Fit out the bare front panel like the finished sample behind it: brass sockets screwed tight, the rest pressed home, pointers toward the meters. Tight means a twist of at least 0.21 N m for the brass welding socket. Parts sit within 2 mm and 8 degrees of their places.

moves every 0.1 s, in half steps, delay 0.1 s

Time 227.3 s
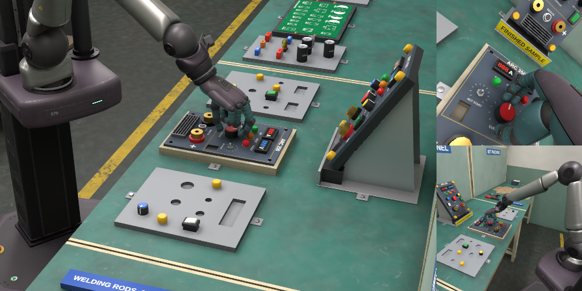C530 R505702614501600501594500465037t515521624i524572625m506573625r490541565l479539559e412602655

R456462436499528499500t500503499i500499500m500499500
R439476411500538500500t499500500i500498500r500500501
R425488390500546500500t500503500m500499500r500501500
R421494380499550501500t500498500i500501500m500501500
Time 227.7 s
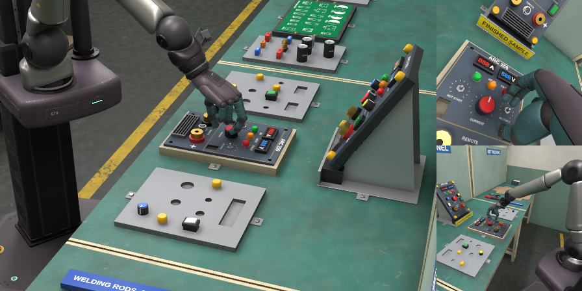C530 R498696604501600501587499451030t515525624i524570625m506570625r490540566l479539559e410600658

R418496377499550501500t500503500i500499500m500498500
R418498377499550501500t500498500i500500501m500500501
R415498377499550501500
R417498376499550501500
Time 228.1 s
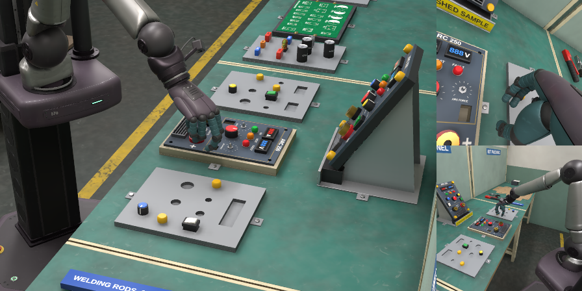C530 R485696584501600501570500429029t515525624i524570626m506570625r490541566l479539559e411601657

R415498377499550501500
R418498377499550501500i500500499
R418498377499550501500
R418500380499550501500
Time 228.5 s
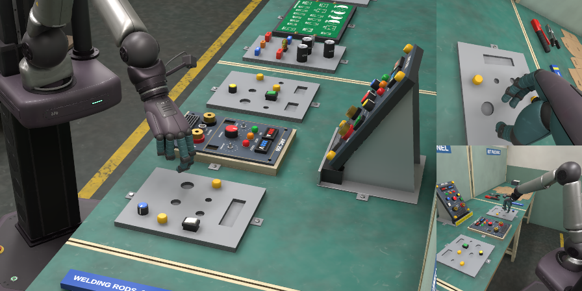C530 R473696564501600500548500412031t515524624i524569625m506570626r490541566l479539559e416604653

R427506391499544501500
R439514411499538501500
R458520437500528500500
R472524462500520500500
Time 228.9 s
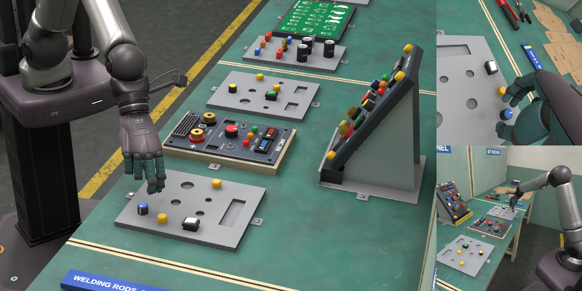C530 R462697547500600500526500403031t515524624i524570625m506570626r490541566l479539559e421609647

R484518482499512499500
hold
hold
hold
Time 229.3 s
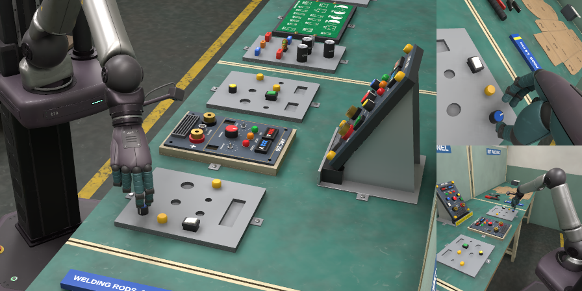C530 R459700544500600500519500402031t515524624i524570625m506570626r490541566l479539559e423610645

hold
R499514501
R499526501i500501500m500499499
R497534503t500504500i500499500m500497499
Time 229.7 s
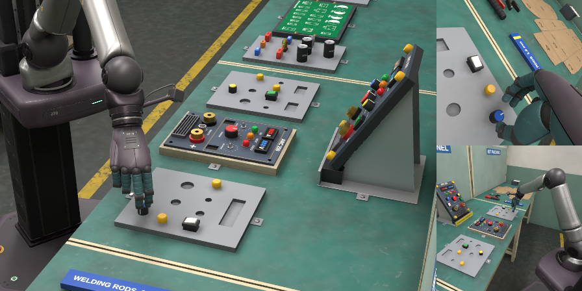C530 R459702544500600500519500402031t515524624i524570625m506570626r490541566l479539559e423611645

R497532500i500496500m500495499
R497522500m500496500
R497514500t500503500i500496500m500496500
Rt500503500i500496500m500496500
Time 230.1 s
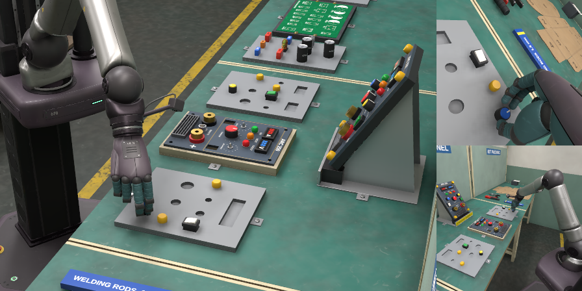C530 R459706544500600500519500402022t515528624i524566625m506565625r490541566l479539559e424612644

Ri500496500m500496500
R499502501t500503500i500496500m500496500
Rt500499500i500496500m500496500
Ri499500500m500501500
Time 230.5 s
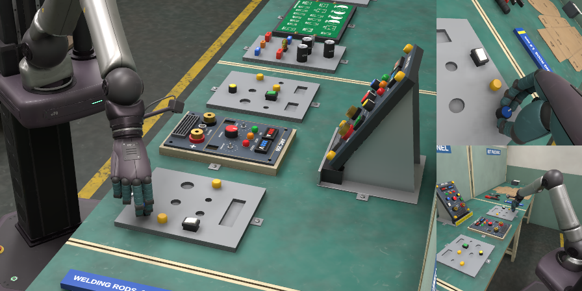C530 R459707544500600500519500402017t515529624i524562625m506561625r490541566l479539559e424612644

R499498501t500505499i499499500m500500499
R499494501t501511498i499498499m500498499r500500497l500500497
R499486501t501512497i500496498m500495498
R500468503500496500500i500495498
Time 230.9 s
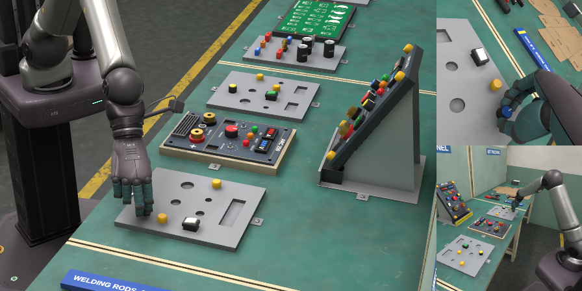C530 R459707544500600500519500402016t515531624i523563625m506561625r490541564l479540558e424612644

R503450508500490500500i499493498m500494498r500500497l500500498
R519440532500474500500l501500498
R537440560500458500500r500500497l501501498
R554456588500446500500r499500497l500501498
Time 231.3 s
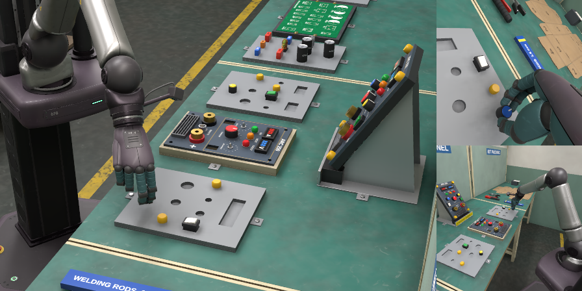C530 R461700546500600500527500404015t515531624i524562625m506560625r491541561l479540555e421610645

R566472605500438500500
R573486614500434500500t500510497r500501497l500500498
R575494619500432500500
R578496621500432500500i499495499r500501498l500501498
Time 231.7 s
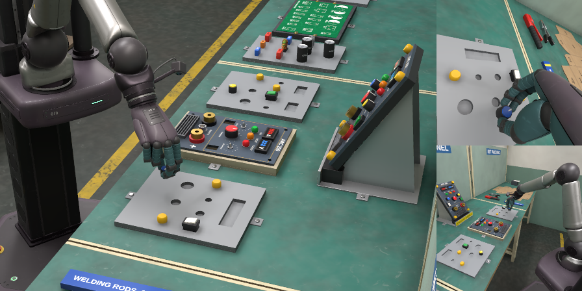C530 R473695565500600500561500420015t515531624i524561625m506560625r490541557l479540552e410603650

R578498621500430500500
R578498621501430499500
R576500620501430499500r500502499
R576498620501432499500
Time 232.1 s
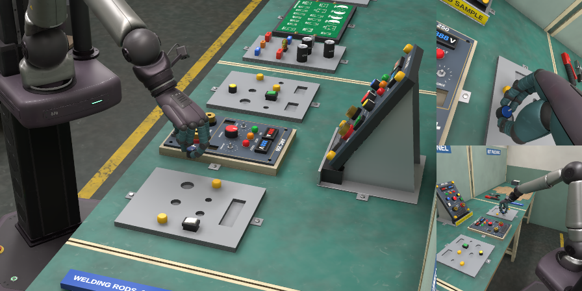C530 R484696582499600500583500445015t515531624i523562625m506560625r490542556l478542551e406602650

R576498620501432499500
R578498621501432499500e508510483
R576498620501432499500e515514478
R578498621500432500500
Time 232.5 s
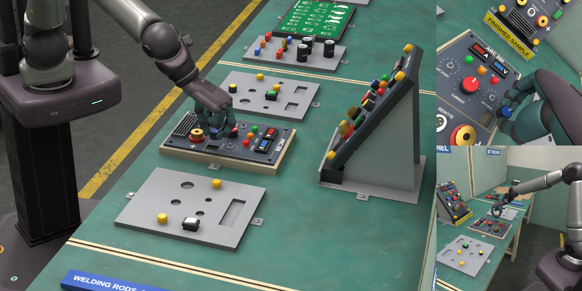C530 R498695603500600500599500484015t515531624i523562625m506560625r490543556l478542551e405603647

R576498617500432500500
R567502606500438500500
R554508588501448499500
R535518559501466499500
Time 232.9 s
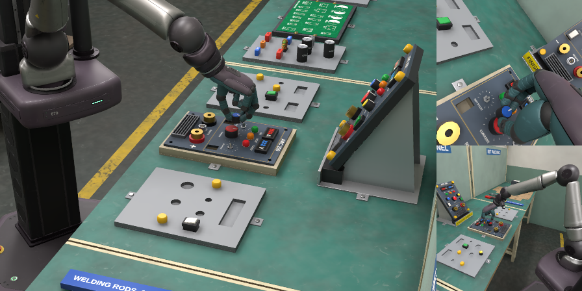C530 R509696619499600499599501516015t515531624i523562625m506560625r490543556l478542551e408605644

R516524532501480499500
R505518513
hold
R499502501
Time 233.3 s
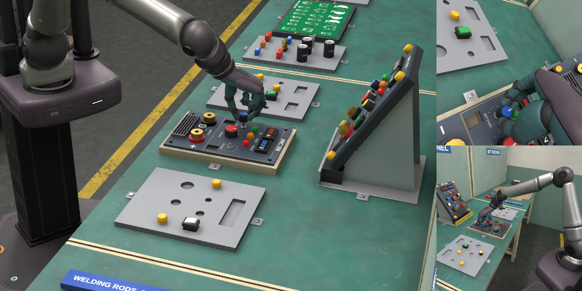C530 R512699624500600500596500527015t515531624i523562625m506560625r490543556l478542551e412609640

hold
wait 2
R497500500501496499500t500508498m500496498
R499500499504490498500t500507499i500496499m500497499
R499502499t500506499
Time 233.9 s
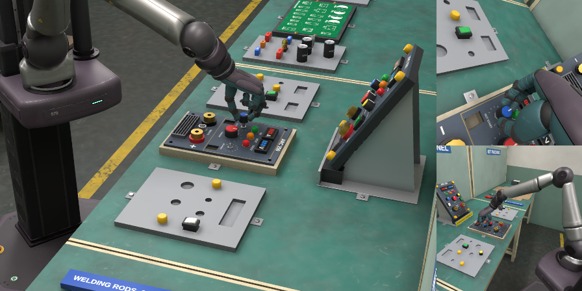C530 R512699625500600500596500528015t515531624i523562625m506560625r490543556l478542551e412609640

R499504499i500497499r499500501
R497506500
R496508502t500506498i499498499m500498499r500499501l500500501
R496510502r500499501
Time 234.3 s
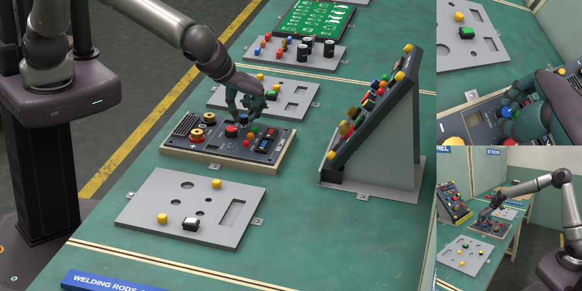C530 R512700624501600502595499531015t515530624i524561625m506560625r490543556l478542551e412610638

R497510500
Rt500505499r500500501l501499501
hold
hold
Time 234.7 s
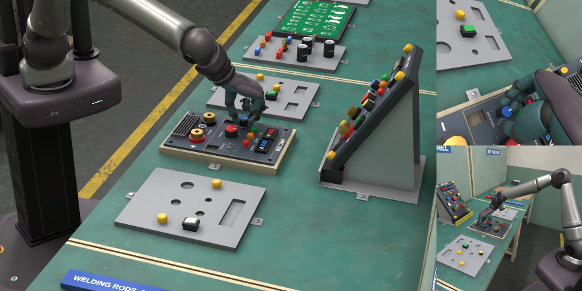C530 R512702624500600502595499532016t515530624i524562625m506561625r490542558l478541552e412611637

Rt501505499
hold
hold
R499502501500498500500
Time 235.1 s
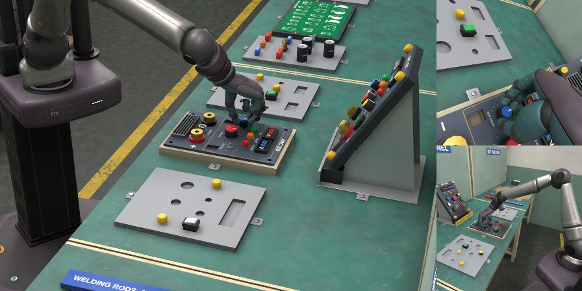C530 R512702624500600502595499532016t515530624i524562625m506561625r490542558l479541553e412611637

R499506501500496500500
hold
R497504500t500504499
Rt500501500i500499500m500499500
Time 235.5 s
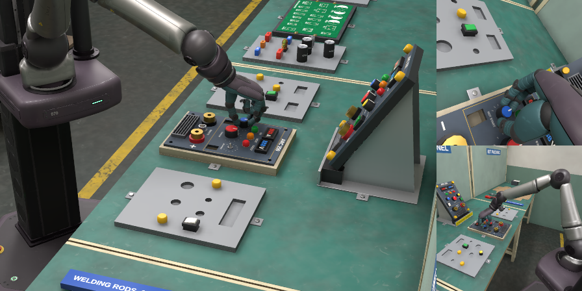C530 R512703624500600502594499533016t516530624i524562625m506560625r490542558l479541553e413612636

Rt500499500i500501500m500501500
R497502500t500497500i500504500m500504500
Rt500495500i500505500m500505500
Rt500496500
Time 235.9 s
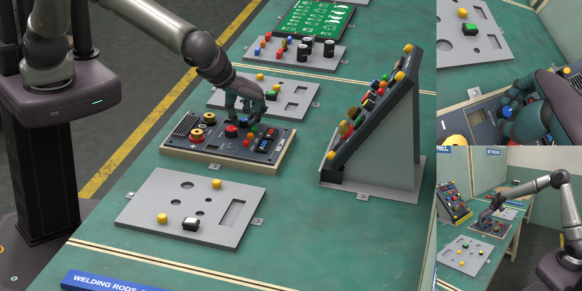C530 R512703624500600502594499533022t516527624i524565625m506564625r490542558l479541553e413612636

Rt500498500m500504500r500498503l500500502
Ri500501500r500499505
Rr500500504l500499505
Rm500501501r500500503
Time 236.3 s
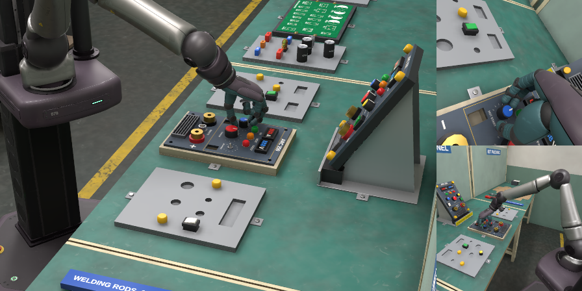C530 R512703624500600502594499533027t515525624i524568625m506568625r490541562l478540555e413612636

Rr500500502l501499504
R497496500r500500502
R497492500r500500502
R497484500
R496476504500498500500t500499500i500502500m500502500r500499501
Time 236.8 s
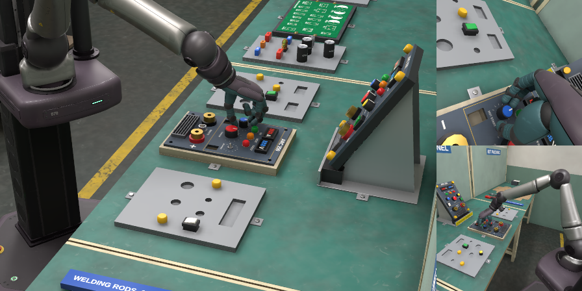C530 R512703624500600502594499533028t515525624i524568625m507568626r490541565l479539559e412611636

R496466518500490500500
R495460537500480500500m500501500
R492466570499464499500
R490478598497454500500
